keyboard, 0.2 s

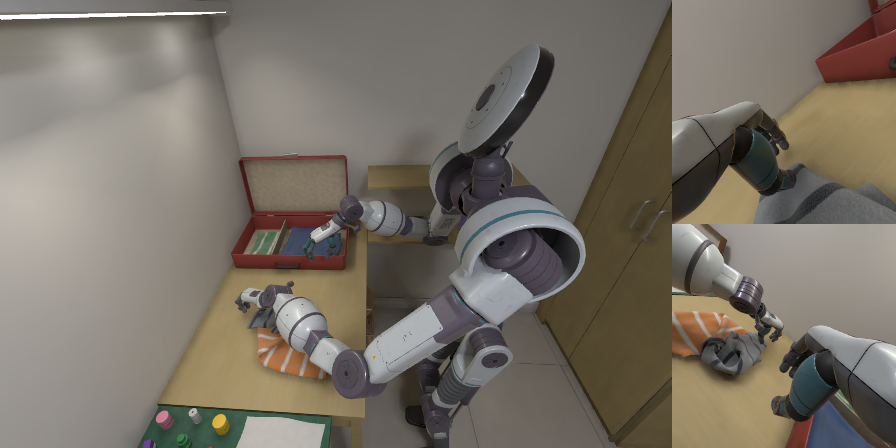R -117 858 1030, -17 98 -4, -95 -18 -25, 44, tips 21 25 153, 30 90 154, 6 90 154. L -410 1024 895, -27 95 13, 87 30 -40, 38, tips 21 -29 153, 30 -87 155, 6 -87 154. Base. Camera 1056, -3 56 83, 100 6 0

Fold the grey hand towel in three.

R> x1 L> a13 w4
